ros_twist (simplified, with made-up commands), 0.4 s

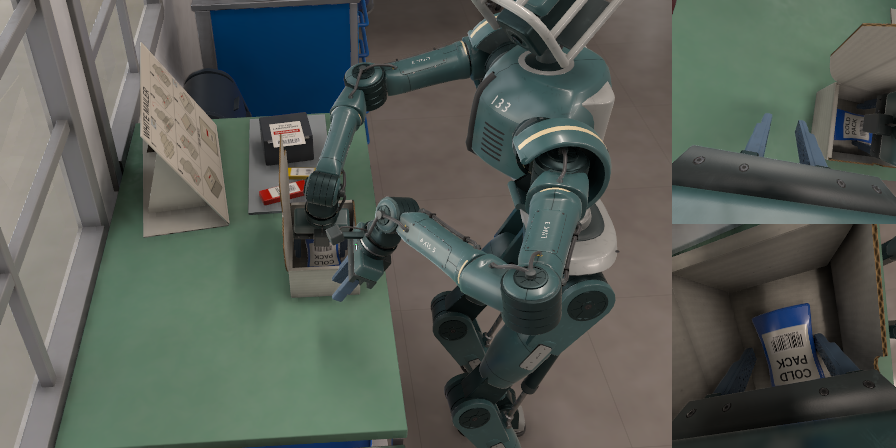R 470 38 870, 6 -24 -97, -100 1 -6, 82. L 437 250 966, 50 -10 -86, -4 -99 9, 34. Base. Camera 462 1377 2044, -2 -77 -64, -100 5 -3

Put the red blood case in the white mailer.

right_twist: {linear: {x: -0.021, y: -0.016, z: 0.183}, angular: {x: 0.01, y: 0.01, z: 0.26}}
right_gripper: {position: 0.083}
left_twist: {linear: {x: 0.000, y: 0.000, z: 0.000}, angular: {x: 0.00, y: 0.00, z: 0.00}}
left_gripper: {position: 0.034}
cmd_vel: {linear: {x: 0.000, y: 0.000}, angular: {z: 0.000}}
